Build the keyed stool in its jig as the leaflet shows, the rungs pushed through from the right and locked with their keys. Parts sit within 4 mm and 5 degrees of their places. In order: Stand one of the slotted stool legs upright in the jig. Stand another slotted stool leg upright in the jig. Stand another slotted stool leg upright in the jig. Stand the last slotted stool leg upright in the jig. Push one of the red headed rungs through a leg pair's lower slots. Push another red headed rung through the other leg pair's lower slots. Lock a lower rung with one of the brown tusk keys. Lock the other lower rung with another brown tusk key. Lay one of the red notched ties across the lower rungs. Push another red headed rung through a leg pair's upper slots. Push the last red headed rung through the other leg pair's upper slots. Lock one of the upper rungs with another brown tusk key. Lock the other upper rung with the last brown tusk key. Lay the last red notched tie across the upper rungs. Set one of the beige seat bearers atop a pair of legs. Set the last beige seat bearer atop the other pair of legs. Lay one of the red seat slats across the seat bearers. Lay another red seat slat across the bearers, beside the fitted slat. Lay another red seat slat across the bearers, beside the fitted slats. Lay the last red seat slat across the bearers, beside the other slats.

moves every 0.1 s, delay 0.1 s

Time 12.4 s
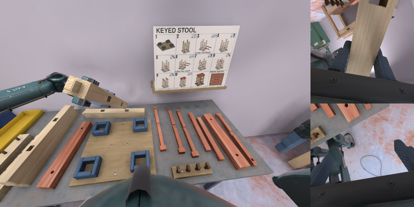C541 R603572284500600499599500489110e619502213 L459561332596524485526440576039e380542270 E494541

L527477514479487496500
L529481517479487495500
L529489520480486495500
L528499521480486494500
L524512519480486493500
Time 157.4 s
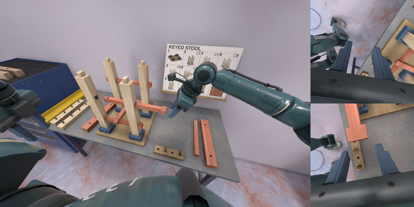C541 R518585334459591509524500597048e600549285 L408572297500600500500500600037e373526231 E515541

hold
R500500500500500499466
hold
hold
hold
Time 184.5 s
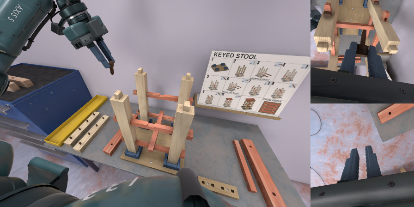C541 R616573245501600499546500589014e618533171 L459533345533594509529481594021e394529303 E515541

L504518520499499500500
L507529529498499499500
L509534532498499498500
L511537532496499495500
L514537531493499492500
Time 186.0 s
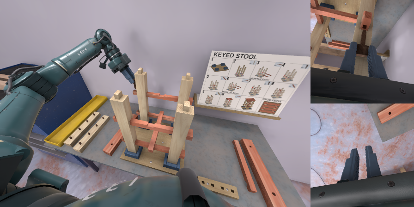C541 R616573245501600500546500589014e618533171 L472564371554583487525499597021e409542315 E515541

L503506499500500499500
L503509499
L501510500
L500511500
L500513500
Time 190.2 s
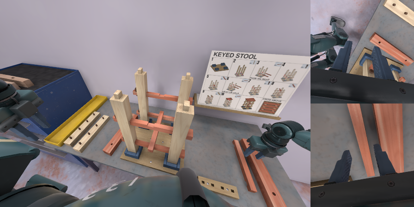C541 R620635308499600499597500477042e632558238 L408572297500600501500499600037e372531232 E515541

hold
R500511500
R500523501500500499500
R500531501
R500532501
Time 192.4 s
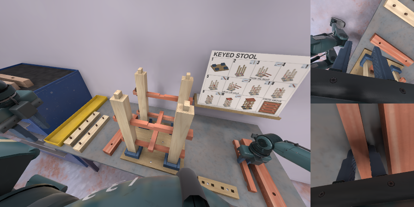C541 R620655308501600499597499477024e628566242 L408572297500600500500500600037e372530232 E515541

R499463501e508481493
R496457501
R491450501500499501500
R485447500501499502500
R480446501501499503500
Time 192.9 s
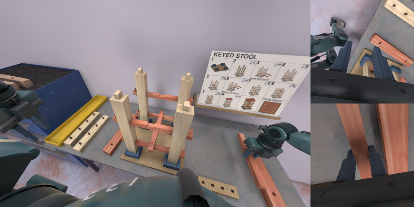C541 R617632309500600500597500477024e632557237 L408572297500600500500500600037e372530232 E515541

R476448501501499504500
R471449502501498504500
R469451501501498504500
R467452502502498505500
R466452503502498505500e500488508
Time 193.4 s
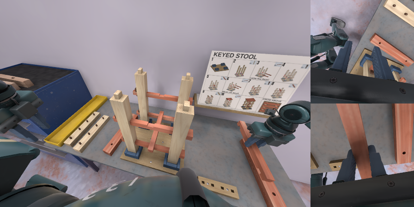C541 R602606309493600503598508480024e634551237 L408572297500600500500500600037e372530232 E515541

R465454503502498505500e498487514
R464454503502498505500
R463454504502498504500
R464455504501499504500
R463456505501499504500
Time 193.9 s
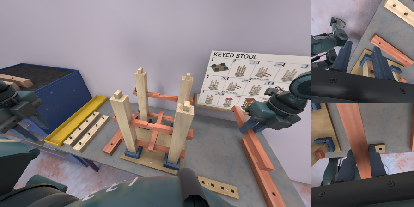C541 R584582310485599505597515483024e632545246 L408572297500600500500500600037e372530232 E515541

R462456506501498504500
R461456506
R462457507501499502500e484481532
R461458508e482478532
R460459509501500501500e479472531
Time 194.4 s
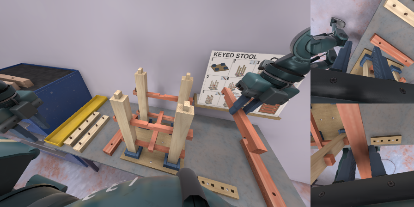C541 R564559313481598507597520486024e624537262 L408572297500600500500500600037e372530232 E515541

R458461511e475466530
R457464512e471466529
R455468513499501499500e466463527
R454471515499501498500e461463526
R452477518499502496500e454470528
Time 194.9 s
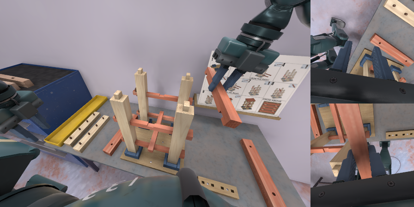C541 R541541319483598506597518484024e607518277 L408572297499600500500500600037e372530232 E515541

R451486519498502496500e451473525
R451499521497502495500e448476521
R452509523498503494500e447484520
R456522523498503494500e450499520
R461532521498503495500e455508519
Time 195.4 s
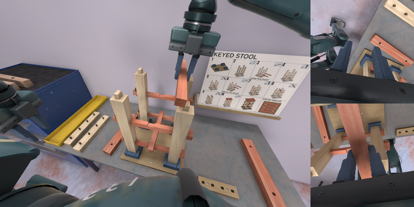C541 R516542330493600502598507479024e580509288 L408572297500600500500500600037e372530232 E515541

R468542518498502496500e464516516
R474547516499501496500e471520513
R481553513499501497500e478524512
R486554510
R492546506 L500500500
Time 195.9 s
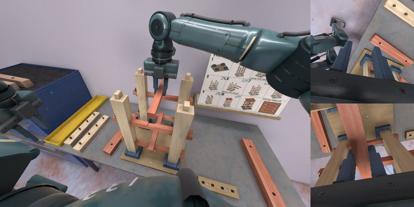C541 R503566337499600499597500477024e565519295 L408572297500600500500500600037e372530232 E515541

R496535502500500500500
R499519500
R500507500
R500500500
hold
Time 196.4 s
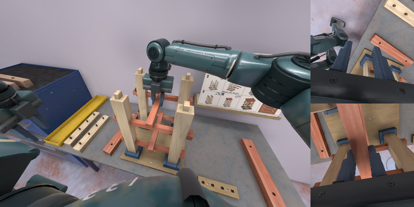C541 R502576337499600499597500477024e565525296 L408572297500600500500500600037e372530232 E515541

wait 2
R500503500
R500506501500500499500
R500509501
R500510500
R500510499
R500509500
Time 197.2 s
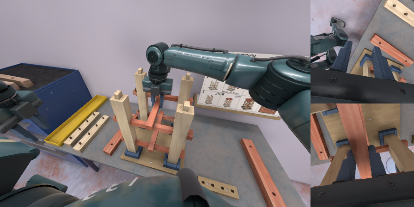C541 R502580337500600499597499477024e565527297 L408572297500600500500500600037e372530232 E515541

R500510500
R500510500
R500506500
hold
hold
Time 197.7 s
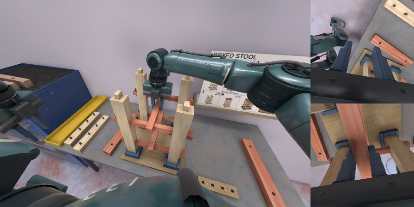C541 R502583338500600499597500477024e565528297 L408572297500600501500499600037e372530232 E515541

R500503500
R500501500500500500522
hold
hold
hold
hold
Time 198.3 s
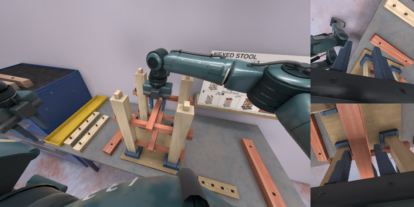C541 R502583337500600499597499477046e565528297 L408572297500600500500500600037e372530232 E515541

hold
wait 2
R500485500e499489498 L494508509499508500520
R502471500e499482497 L487516520499516499500
R509462498500501503500e512481495 L481524531498525498500
R519464495501502507500e529486493 L479529537498530498500
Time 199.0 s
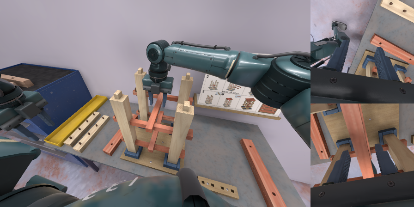C541 R503573337499600499597501476046e567523296 L403578304501600499520501598057e371531237 E515541

R532469490502503512500e552493487 L478532541499533498500
R541477485501504516500e566502481 L478533541500534498500
R545484479501507517500e572508473 L479532542502534498500
R545488475500510517500 L480532543504533498500
R544491472499511516500 L479533543507533498500
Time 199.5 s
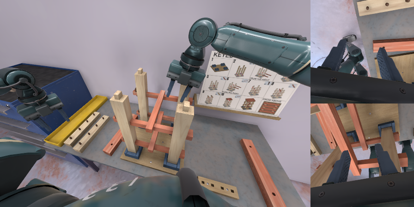C541 R523562329473596503590527467046e599524285 L392595325504600498572499569057e370535254 E515541

R543493470498510515500 L480533544509532499500
R543496467498510513500 L480533544511531500500
R542499466497510511500 L481533545513530500500
R541502465496510509500e538512446 L481534545516529501500
R541503464495510507500 L481535544518528502500
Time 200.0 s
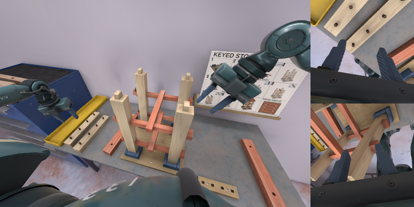C541 R546560313453588507575544450046e625532260 L381612348507599514598490520057e372539267 E515541

R542505463494510505500 L482538541519527504500
R542507462494509503500 L484539538518525506500
R542508461494509500500 L488536528515521506500
R542509462493509498500 L493530516510515505500
R543510461493509495500 L497518506506508503500
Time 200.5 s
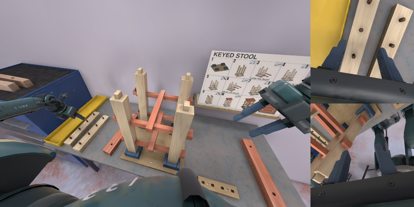C541 R568562294451587507563541434046e636536230 L374631364509593536598499478057e376546277 E515541

R544512461493509493500
R544512461493509491500
R545512461493509489500
R545511462493508488500
R546511462493509486500 L500500501
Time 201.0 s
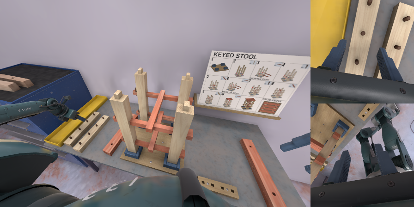C541 R591568274467594505556523421046e634538204 L374632364509592538597501476057e376546277 E515541

R547511462494510485500
R546510461495510484500e486505460
R543507458495510484500e483506460
R537505457496510485500e478502459
R526503460497509489500e475495460
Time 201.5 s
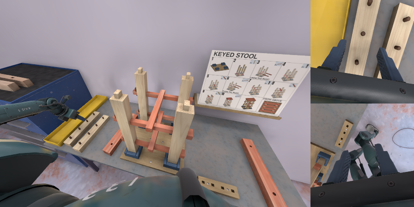C541 R613572253494600501544503410046e626540182 L373632364509592538597501476057e376546277 E515541

R511502468498507494500e476488466
R503500482e485490480
R501500493
hold
L500500500
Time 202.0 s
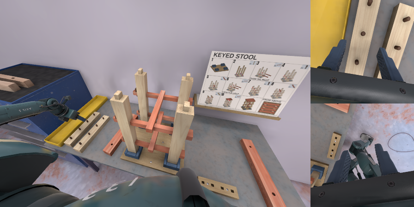C541 R617573245499600499539500408046e619537172 L374633364509592538597501476057e376547278 E515541

L499502500
L499511499
L500522498500501499500
L500531498
L499534499
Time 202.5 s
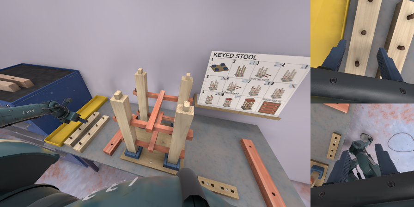C541 R617573245499600499539500408046e619537172 L373640364510592538597500475057e377550280 E515541

L499532499
L500528499
L500522500
L500515500
L500507500
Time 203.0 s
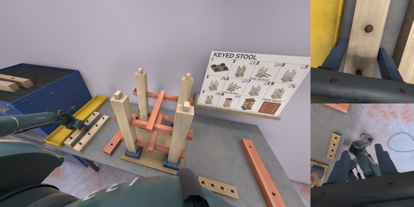C541 R617573245499600499539500408046e619537172 L373653364510592538597500475056e381557285 E515541

L500504500500500500460
L500504500499500499460
L502504499499500499460
L504504499499500499490
L504504499499500499490
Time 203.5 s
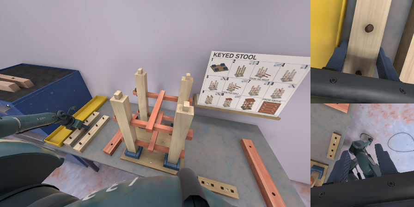C541 R617573245499600499539500408046e619537172 L372653364509592538597501475049e381558285 E515541

L504504499499500499490
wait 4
L504492499
L504480499
L505465500
L511457498
L521454497499500500500
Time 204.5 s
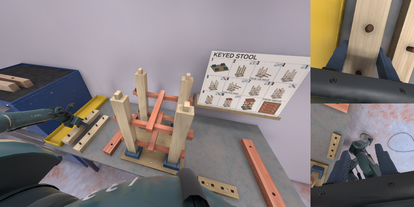C541 R617573245499600499539500408046e619537172 L375642363510592537597500475049e378550280 E515541

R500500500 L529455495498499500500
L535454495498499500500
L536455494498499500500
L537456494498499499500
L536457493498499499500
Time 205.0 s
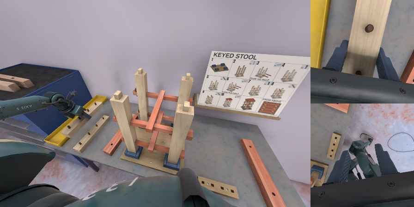C541 R617573245499600499539500408046e619537172 L392619361509594534597499477049e374542272 E515541

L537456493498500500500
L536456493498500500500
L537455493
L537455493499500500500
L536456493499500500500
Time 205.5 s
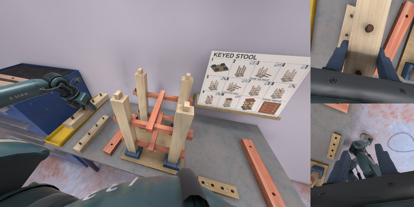C541 R617573245499600499539500408046e619537172 L411596357508595532598499478049e374540272 E515541

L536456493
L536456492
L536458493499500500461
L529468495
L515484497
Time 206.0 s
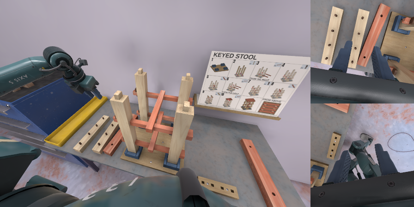C541 R616573245499600499539500408046e619537172 L428575353508595531598499479028e377541281 E515541

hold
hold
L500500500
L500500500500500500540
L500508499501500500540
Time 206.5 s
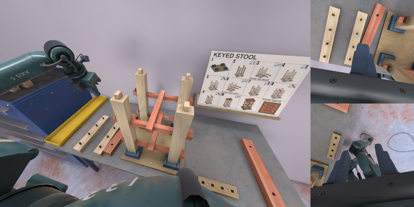C541 R616573245499600499539500408046e619537172 L429574353508595531598499478001e377541281 E515541

L499522498501501501540
L498537497501502501540
L497548496502502500538
L496554496502501500500
L497554496503502500500
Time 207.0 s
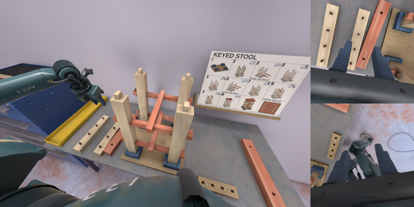C541 R617573245499600499539500408046e619537172 L428593352508594533597500476046e375542277 E515541

L498555497503502501500
L498554497503502500500
L498555498502503500500
L497553498502503500500
L498547498502502500500
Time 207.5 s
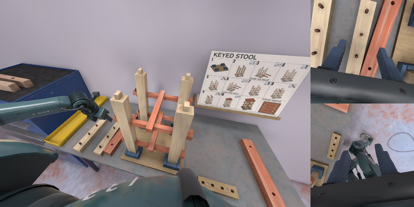C541 R617573245499600499539500408046e619537172 L427622351508593537596502472057e376546277 E515541

L499538499
L500524500
L500510500
hold
hold
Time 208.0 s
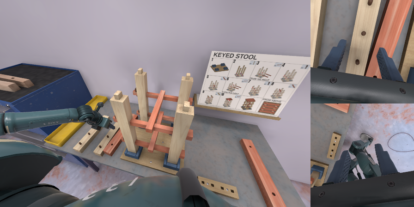C541 R617573245499600499539500408046e619537172 L427633351509592538596503472057e377550279 E515541

L500501500
L500511499500500499500
L500523499499500498500
L500530499499500498500
L500532499e506509509
L500532498500500499500
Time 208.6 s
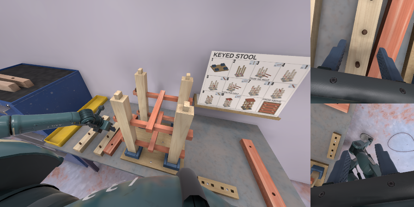C541 R617573245499600499539500408046e619537172 L427642350511592537596500472057e379553282 E515541

L500527500
L500523499
L499528498498500502460
L499529498498500503460
L499503502499500500504
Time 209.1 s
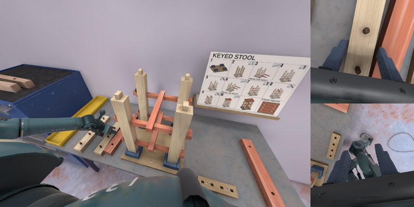C541 R616574245499600500539500408046e619537174 L427648352516591538596496471049e379555284 E515541

hold
L498503504
hold
hold
L501502500
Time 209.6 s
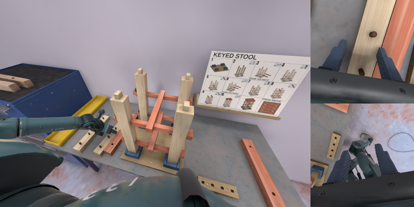C541 R616573245499600499539500408046e619537173 L427647352516591538596495471056e379554283 E515541

hold
L500500499
hold
L499500500500500500509
hold
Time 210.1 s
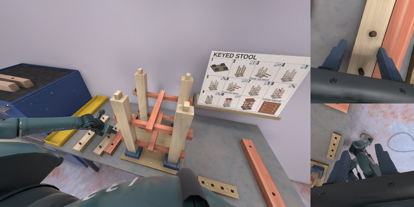C541 R617573245499600499539500408046e619537172 L427647351515591538596496471057e379554282 E515541

hold
hold
L501496500
L501485499
L500473500
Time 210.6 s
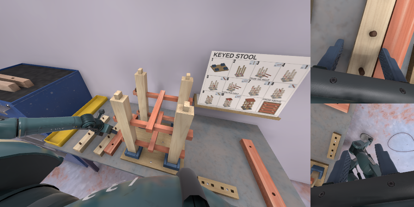C541 R617573245499600499539500408046e619537172 L427645351516591538596496471065e379553282 E515541

L499464501
L499462500
L500465500
L500472500
L500484500
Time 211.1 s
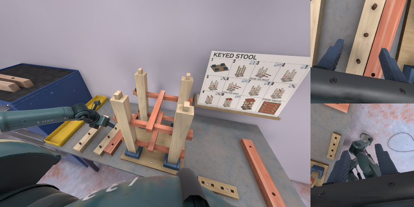C541 R617573245499600499539500408046e619537172 L427627351515591538596496471065e375546276 E515541

L500495500500500500500
hold
hold
L500500500
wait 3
L502512498500502501492
L504524497499504501500
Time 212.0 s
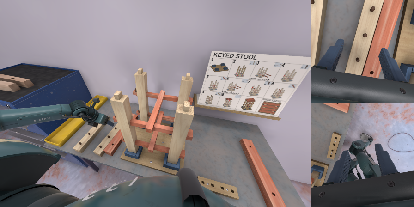C541 R617573245499600499539500408046e619537172 L427627351515591538595496470062e375546277 E515541

L506531496499505501500
L505532497499505502500
L504534497
L501534499
L500532499e507511509
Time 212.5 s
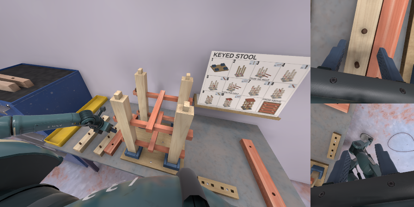C541 R617573245499600499539500408046e619537172 L429644349516592535593498464057e379553282 E515541

L500528500e508510510
L500524500
L499529499499501501460
L499529499498500502460
L499503503499500500505
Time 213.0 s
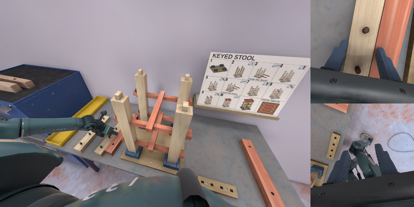C541 R616574245499600500539500408046e619537174 L429648351520591537593494463051e379555285 E515541

hold
hold
hold
hold
L498503498500500502508
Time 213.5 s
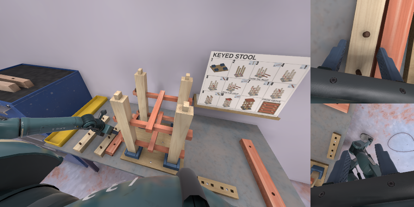C541 R616573245499600499539500408046e619537172 L430647351521591536593494464057e380555283 E515541

hold
hold
hold
L498496498
L498483498499500501500
L500469500
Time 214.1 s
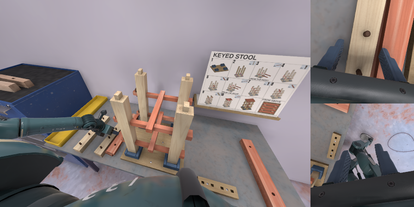C541 R617574245499600499539500408046e619537172 L429647350519591536593495464065e379553282 E515541

L500461500
L500462500
L500466500
L500477500
L500489500
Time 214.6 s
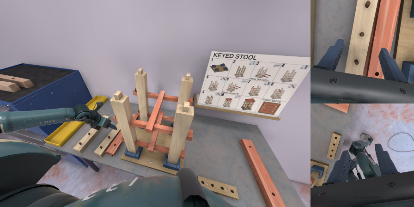C541 R617574245499600499539500408046e619537172 L429628350519591536593495464065e376546277 E515541

hold
hold
L500507500501499501492
L500514500501498503500
L501516499500499504500
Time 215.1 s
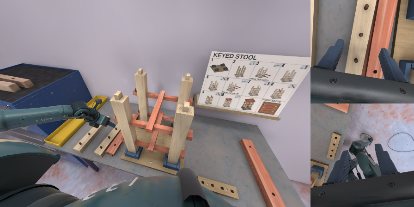C541 R616574245499600499539500408046e619537172 L429629350518591537593496464060e376547278 E515541

L502514499500499504500
L501508499500499503500
hold
L500500500
hold
